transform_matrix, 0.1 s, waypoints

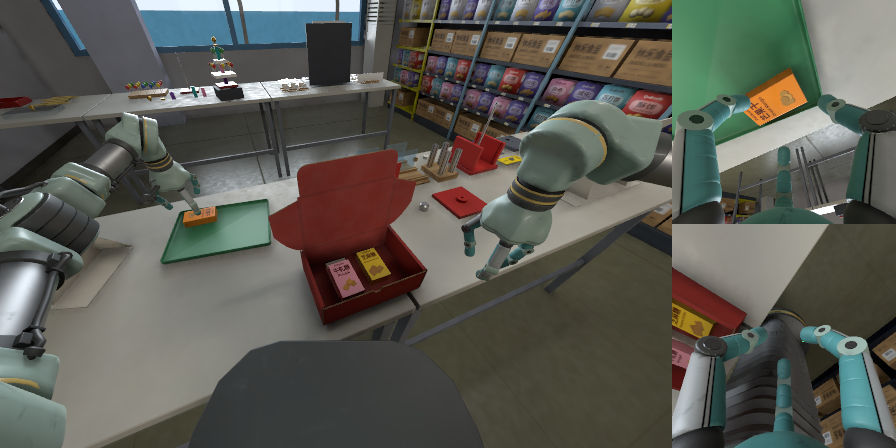R 382 -291 155, -1 0 -100, -89 -46 1, 44, tips 0 -30 146, 26 15 147, -25 15 147. L 669 465 82, 21 8 -97, -35 94 1, 85, tips 0 51 146, 44 -25 146, -44 -26 146. Base. Head 0 42. Camera 109 0 508, 73 0 -68, 0 -100 0
right matrix: 0.464 -0.886 -0.007 0.382 -0.886 -0.464 -0.002 -0.291 -0.001 0.007 -1.000 0.155; gripper: 0.044; thumb: 0.000 -0.030 0.146; index: 0.026 0.015 0.147; middle: -0.025 0.015 0.147
left matrix: -0.914 -0.348 0.210 0.669 -0.338 0.937 0.084 0.465 -0.226 0.006 -0.974 0.082; gripper: 0.085; thumb: 0.000 0.051 0.146; index: 0.044 -0.025 0.146; middle: -0.044 -0.026 0.146
base: 0.000 0.000 0.000
head: 0.000 0.742

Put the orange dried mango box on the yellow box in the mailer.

right matrix: 0.469 -0.883 0.001 0.382 -0.883 -0.469 -0.001 -0.292 0.001 0.000 -1.000 0.155; middle: -0.026 0.015 0.147
left matrix: -0.914 -0.348 0.209 0.669 -0.338 0.937 0.084 0.465 -0.226 0.006 -0.974 0.067; gripper: 0.084; thumb: 0.000 0.050 0.146; index: 0.043 -0.024 0.146; middle: -0.043 -0.025 0.146
head: -0.013 0.742
